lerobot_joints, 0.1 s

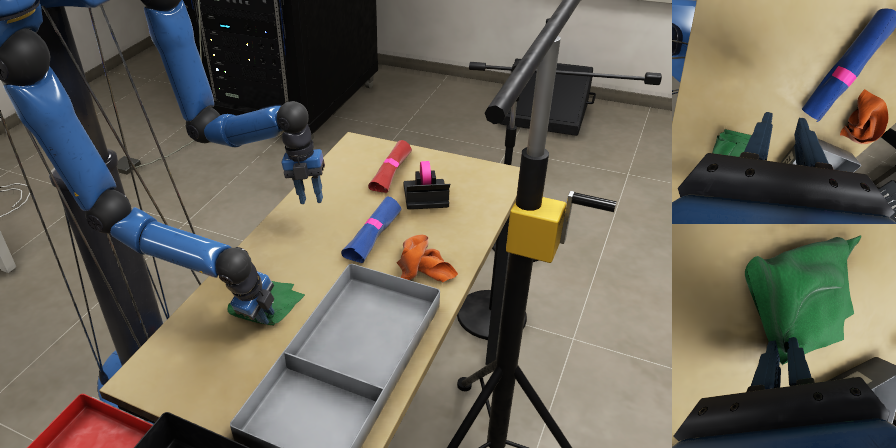R joints -3 12 74 20 -85 3, 502 -118 28, -1 34 -94, 3 94 34, 16. L joints -6 3 111 0 -107 -64, 471 178 163, 14 -1 -99, 93 35 13, 33. Torso joints 842. Base. Camera 1253 -1037 1165, -40 69 -60, 88 47 -6
{"right_j1.pos": -3.0, "right_j2.pos": 11.7, "right_j3.pos": 74.1, "right_j4.pos": 19.8, "right_j5.pos": -85.5, "right_j6.pos": 3.2, "right_grip.pos": 17, "left_j1.pos": -5.7, "left_j2.pos": 3.4, "left_j3.pos": 111.2, "left_j4.pos": -0.5, "left_j5.pos": -106.7, "left_j6.pos": -64.2, "left_grip.pos": 35, "t1.pos": 841.8, "forward.pos": 0.0, "left.pos": 0.0, "turn_left.pos": 0.0}

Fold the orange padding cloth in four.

{"right_j1.pos": -2.7, "right_j2.pos": 11.5, "right_j3.pos": 75.6, "right_j4.pos": 19.8, "right_j5.pos": -86.8, "right_j6.pos": 3.3, "right_grip.pos": 17, "left_j1.pos": -5.7, "left_j2.pos": 3.4, "left_j3.pos": 111.2, "left_j4.pos": -0.5, "left_j5.pos": -106.8, "left_j6.pos": -64.2, "left_grip.pos": 35, "t1.pos": 841.8, "forward.pos": -0.1, "left.pos": 0.0, "turn_left.pos": 0.0}
